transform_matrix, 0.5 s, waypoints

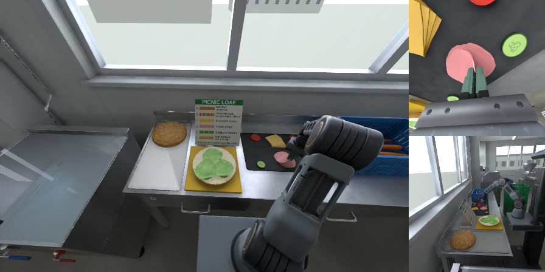R 469 -274 48, 1 1 -100, -61 -80 -1, 3. Base. Camera 21 170 648, 70 3 -72, 4 -100 0
matrix: 0.795 -0.606 0.007 0.469 -0.606 -0.795 0.006 -0.274 0.002 -0.009 -1.000 0.048; gripper: 0.003
base: 0.000 0.000 0.000

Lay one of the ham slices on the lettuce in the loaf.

matrix: 0.697 -0.717 0.013 0.469 -0.717 -0.697 0.004 -0.187 0.006 -0.012 -1.000 0.127; gripper: 0.006
